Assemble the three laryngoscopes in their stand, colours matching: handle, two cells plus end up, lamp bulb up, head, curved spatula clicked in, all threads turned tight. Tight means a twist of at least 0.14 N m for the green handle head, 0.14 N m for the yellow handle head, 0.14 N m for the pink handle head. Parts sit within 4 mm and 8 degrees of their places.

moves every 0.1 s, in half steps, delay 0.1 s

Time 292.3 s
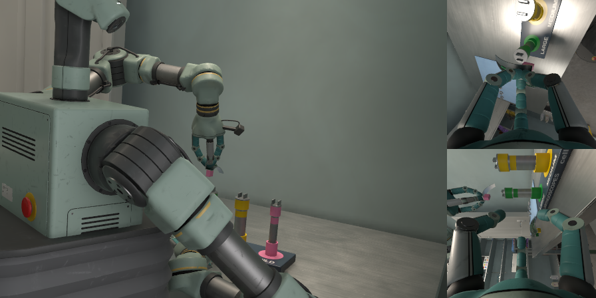C509 R496609558506500600450586503062t500461647i534519646m466520647e541606449 L501569603509594532515530406000t500506644i506498645m494495646e429510607

L629432455502496500500
L631444453
L633464453502496500500
L627500454502496500500
L615542460
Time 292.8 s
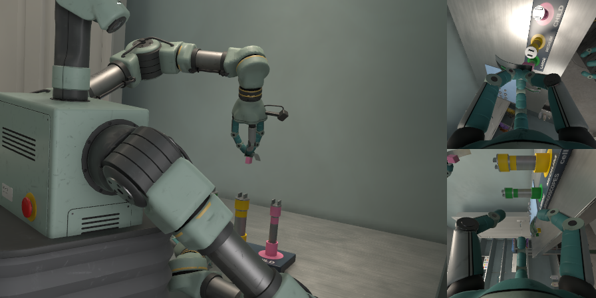C509 R496609558506500600450586503062t500461647i534519646m466520647e541606449 L530557593507594533517531407000t500506644i506498645m494495646e459504586

L584580470502496500500
L553602482
L525598492
L508578497
L500548498
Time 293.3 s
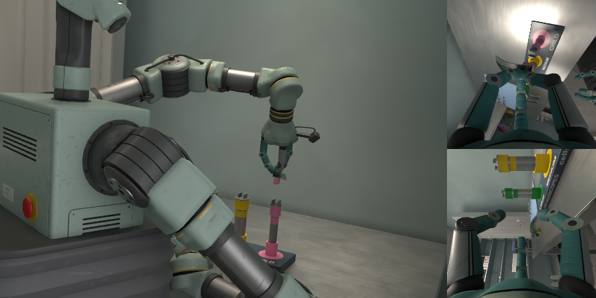C509 R497609558506500600450586503062t500461647i534519646m466520647e541606449 L544573589505594534519532407000t500506644i506498645m494495646e471516579

hold
hold
hold
hold
R498498500
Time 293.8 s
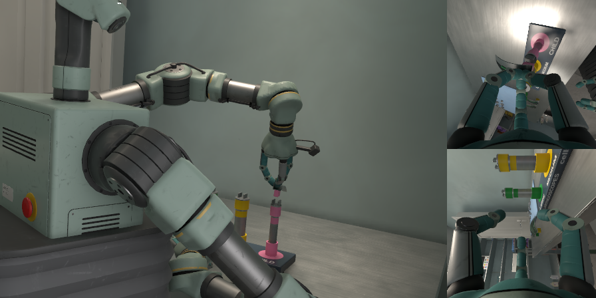C509 R497609558506500600450586503062t500461647i534519646m466520647e541606449 L544577588506594534519532407000t500506644i506498645m494495646e471517580

hold
hold
L494498502
hold
L494496502
L494496502
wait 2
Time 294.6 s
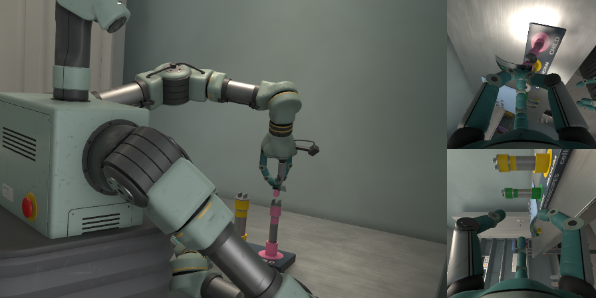C509 R497609558506500600450586503062t500461647i534519646m466520647e541606449 L544577589506594534519532407000t500506644i506498645m494495646e471517580

hold
L498504500505510492500
L498510500509520487500
L496516500509520487500
L496520500
L496522498502506496500
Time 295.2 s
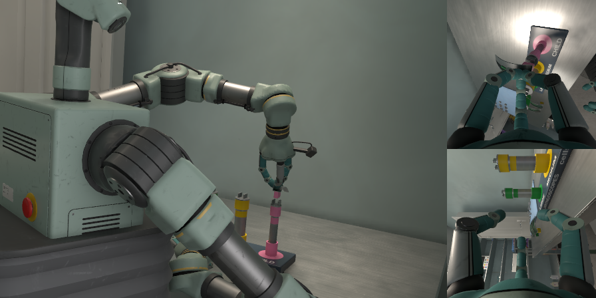C509 R497609558506500600450586503062t500461647i534519646m466520647e541606449 L544579589512592536514535407000t500506644i506498645m494495646e468518584

L498522498
hold
L496506500
hold
hold
